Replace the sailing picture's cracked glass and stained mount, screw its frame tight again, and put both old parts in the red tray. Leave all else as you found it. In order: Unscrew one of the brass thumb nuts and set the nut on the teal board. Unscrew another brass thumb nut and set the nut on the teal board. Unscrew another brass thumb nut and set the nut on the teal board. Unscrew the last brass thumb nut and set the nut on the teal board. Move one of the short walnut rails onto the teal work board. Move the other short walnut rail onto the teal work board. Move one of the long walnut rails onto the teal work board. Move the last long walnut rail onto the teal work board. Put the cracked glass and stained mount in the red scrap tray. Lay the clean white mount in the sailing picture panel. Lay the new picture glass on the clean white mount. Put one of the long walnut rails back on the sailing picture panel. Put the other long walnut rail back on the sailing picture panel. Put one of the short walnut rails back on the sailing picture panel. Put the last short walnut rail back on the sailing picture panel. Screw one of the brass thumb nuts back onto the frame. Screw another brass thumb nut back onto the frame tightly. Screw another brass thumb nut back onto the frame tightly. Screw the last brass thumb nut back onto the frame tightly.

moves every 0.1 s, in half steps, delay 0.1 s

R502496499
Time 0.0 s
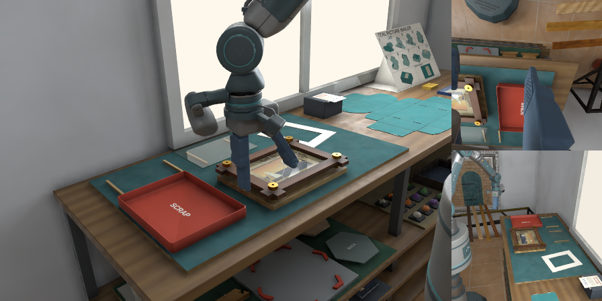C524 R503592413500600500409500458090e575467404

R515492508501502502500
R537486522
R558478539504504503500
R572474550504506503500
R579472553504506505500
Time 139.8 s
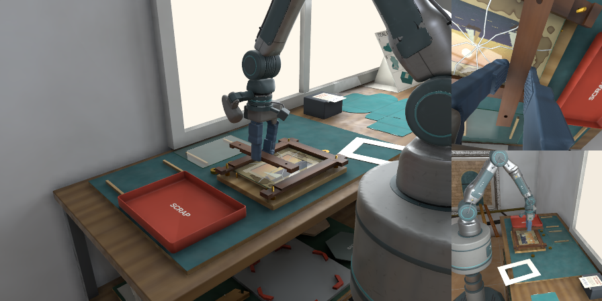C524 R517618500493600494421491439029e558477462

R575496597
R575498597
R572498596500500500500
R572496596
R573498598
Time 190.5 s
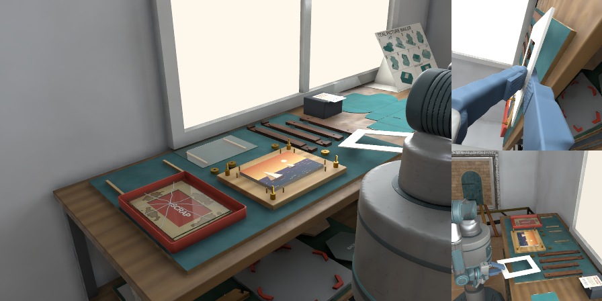C524 R632621520423511563509599493001e675520475

R415440521499462494500
R400452519498456492500
R388460516498452490500
R381462510497448488500
R377464501498446486500
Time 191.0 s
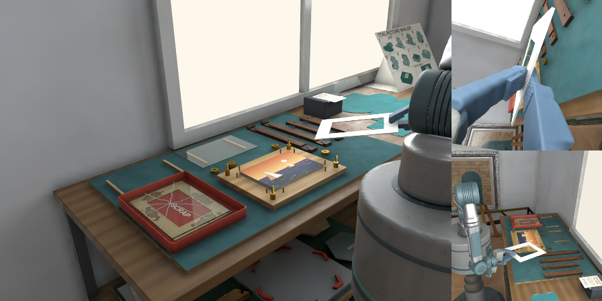C524 R608606525407519532518598495001e653504486

R378466494499448485500
R378470485501448484500
R381474479503448483500
R383476473502450481500
R385476468504452480500
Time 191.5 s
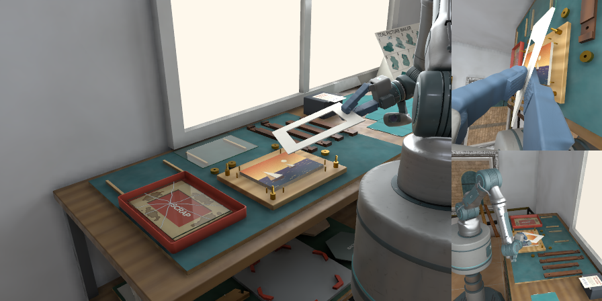C524 R575599524408534484534594507001e622493493

R392480465507456483500
R404488461508460485500
R421494464507466488500
R437498470506474490500
R465500481504486494500
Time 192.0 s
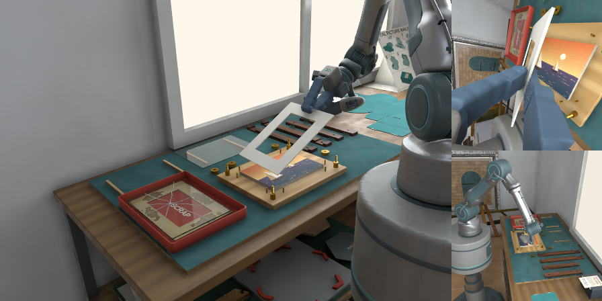C524 R548595514428550452542586528001e596486490

R489498492
hold
hold
hold
hold
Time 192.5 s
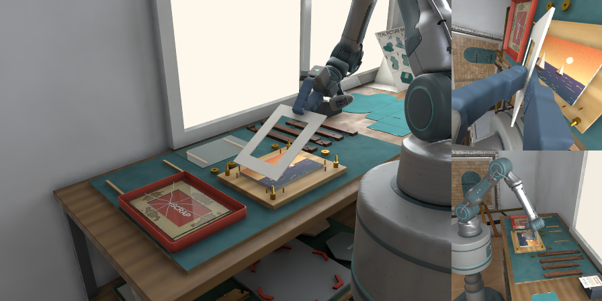C524 R543595512433553449542585532001e592486489

R499514498
R497530499
R497536499
R496532497
R498518496500502500500
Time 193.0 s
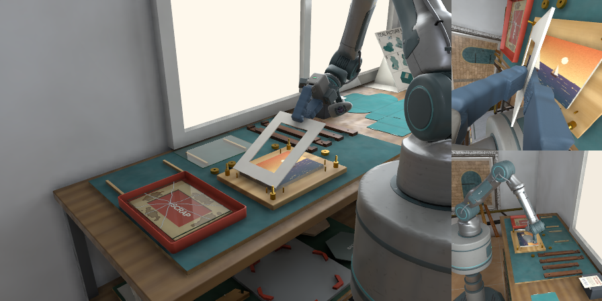C524 R543602513433553449542585532001e592489493

hold
R501498497
hold
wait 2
R498502496
R498506496501498502500
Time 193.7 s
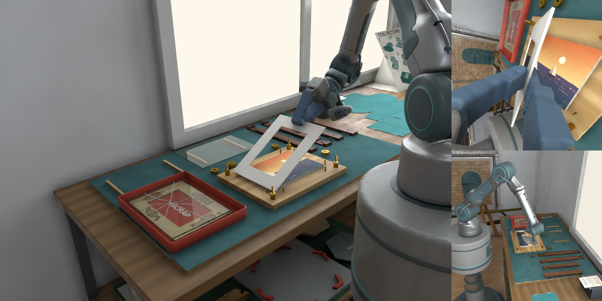C524 R543603513432553449543585532001e592490494

R499506498
R499504498500500500510
hold
R501498497502500499512
R504502500507500492500
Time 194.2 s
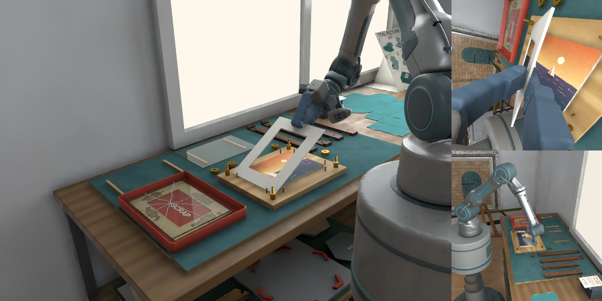C524 R543605513432553449542585532010e591492496

R506508504514500482505
R510516506516500477500
R515520508517500476505
R518522509518500478500
R519524511518500478504
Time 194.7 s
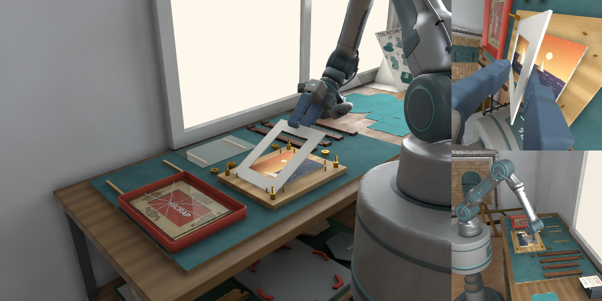C524 R545609514441567455554574541028e590487491

R529536519517500479500
R537550527513500481500
R534564524511500486500
R519568513508500489500
R508548503506500493500
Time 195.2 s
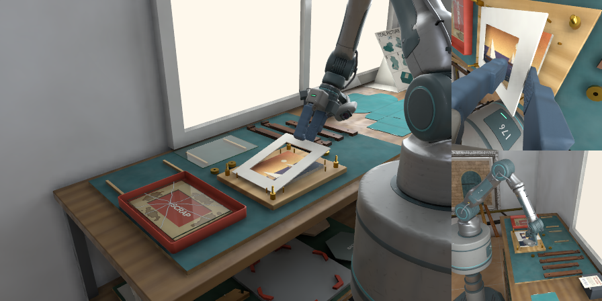C524 R553621520454582465565558550032e589489492

R502526499505500496500
R502514499505500496500
R504510500
R506506504503500496500
R509500505
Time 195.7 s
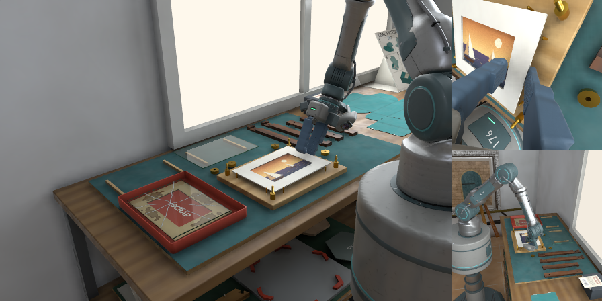C524 R554630521458585468568553552032e588493496

R509490505
R506480504
R503470501
R502468499
R501478497
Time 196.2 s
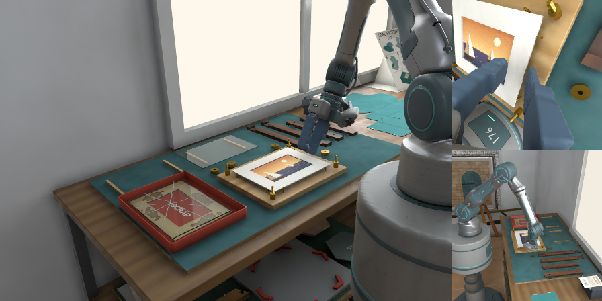C524 R556626523459586469568552552032e589491494

hold
hold
hold
R488476521498502501503
R473458546499502503503
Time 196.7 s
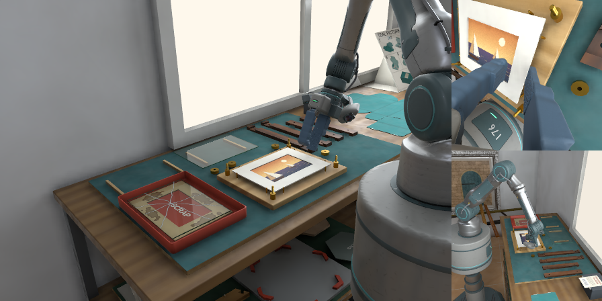C524 R556624523459585469568552552032e589489493

R461466563499500503503
R454484571499500503500
R444494582499502503500
R437498585500502504500
R429498584500500504500
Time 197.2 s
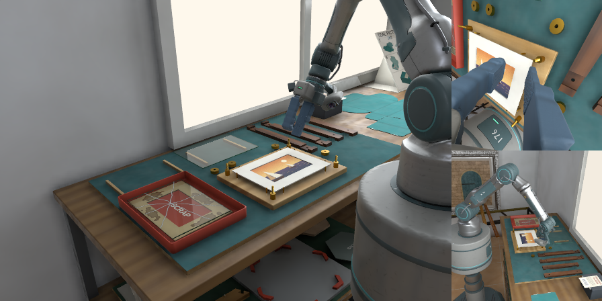C524 R544618543457584468568554550035e583498500

R426498582498500505500
R420498578
R416498571500500504500
R420498560499500503500
R426500549497500504500
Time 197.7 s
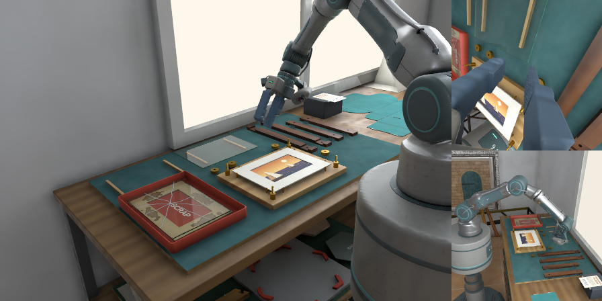C524 R523617565455582466565557550035e573517510

R433508536
R443518525499500503500
R466532512
R488544503501500502500
R502540499
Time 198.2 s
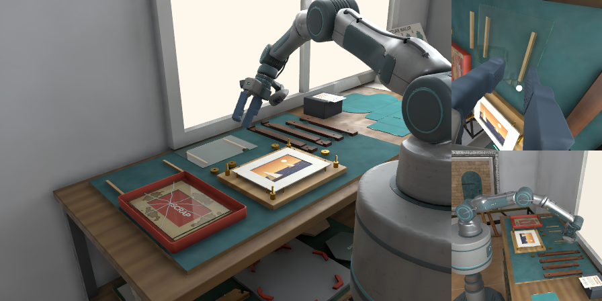C524 R509622572454581463564559549035e567531514

R504530498
R501514497
hold
hold
hold
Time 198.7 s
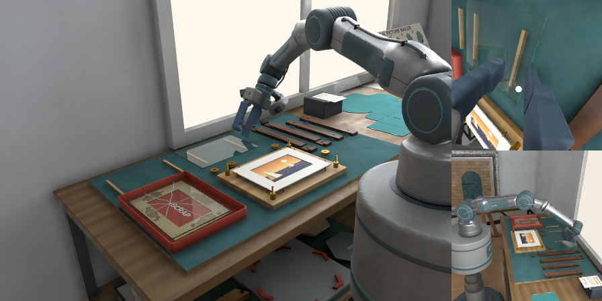C524 R509629573454581464564559549035e567536515

hold
R501498497
R503498496
R505498496
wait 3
R496510495
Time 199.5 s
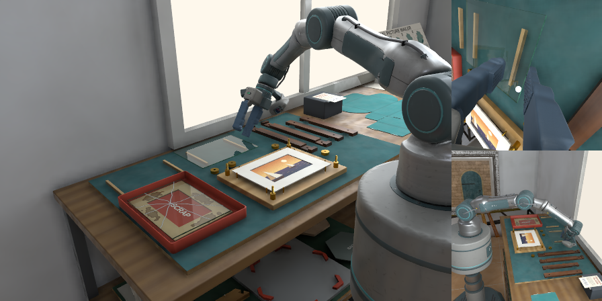C524 R509629572454581464564559549035e567535515

R491522495502502499500
R494522496
R498514496
R494506492
R487500486
